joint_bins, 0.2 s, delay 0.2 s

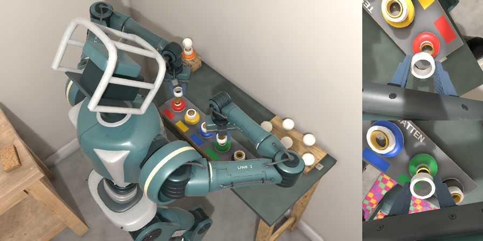R joints 78 36 -89 123 -101 91 -146, 340 -97 104, 0 -1 -100, 80 -60 0, 40. L joints 107 50 -119 122 -86 69 107, 364 191 114, -5 -4 -100, -63 78 0, 39. Torso joints 392. Base. Camera -130 -609 1195, 30 50 -81, 76 -64 -11

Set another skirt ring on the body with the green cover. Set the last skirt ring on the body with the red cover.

128 128 128 128 128 128 128 69 126 129 127 131 123 126 152 72 129 128 128 128
